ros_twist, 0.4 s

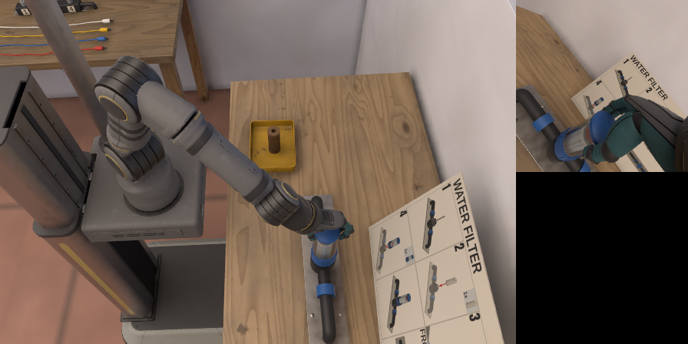R 464 -167 177, -1 0 -100, 99 12 -1, 46, tips 11 9 104, 19 68 105, 3 68 105. Base. Camera 364 -583 1053, -4 55 -83, 100 -2 -6

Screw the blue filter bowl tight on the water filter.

twist: {linear: {x: 0.000, y: -0.002, z: -0.001}, angular: {x: -0.01, y: 0.01, z: -1.10}}
gripper: {position: 0.032}
thumb: {thumb_x: 0.000, thumb_y: 0.000, thumb_z: 0.000}
index: {index_x: 0.000, index_y: 0.000, index_z: 0.000}
middle: {middle_x: 0.000, middle_y: 0.000, middle_z: 0.000}
cmd_vel: {linear: {x: 0.000, y: 0.000}, angular: {z: 0.000}}
